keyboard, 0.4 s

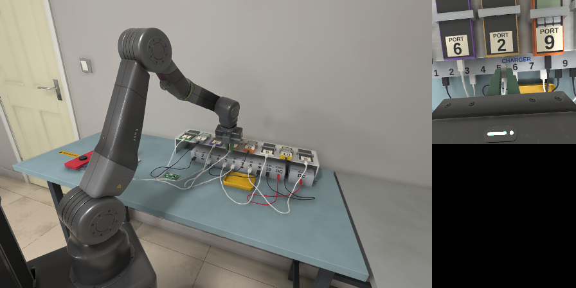R 85 396 870, 13 92 36, 95 0 -32, 10. Base. Camera 505, 2 40 92, 100 -5 0

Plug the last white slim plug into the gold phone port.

> a1 s1 x10
